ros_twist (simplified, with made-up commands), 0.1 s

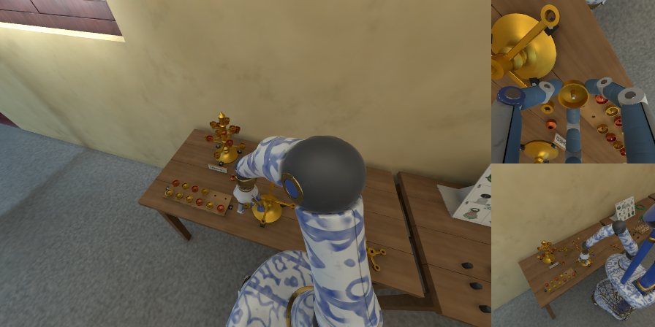R 303 330 156, 1 1 -100, -53 85 0, 32, tips 0 -24 147, 20 13 147, -20 12 146. Base. Camera 8 185 828, 57 28 -78, 44 -90 0

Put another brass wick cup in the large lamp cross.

twist: {linear: {x: -0.039, y: -0.195, z: 0.039}, angular: {x: 0.00, y: -0.01, z: 0.28}}
gripper: {position: 0.017}
thumb: {thumb_x: 0.000, thumb_y: 0.000, thumb_z: 0.000}
index: {index_x: 0.000, index_y: 0.000, index_z: 0.000}
middle: {middle_x: 0.000, middle_y: 0.000, middle_z: 0.000}
cmd_vel: {linear: {x: 0.000, y: 0.000}, angular: {z: 0.00}}
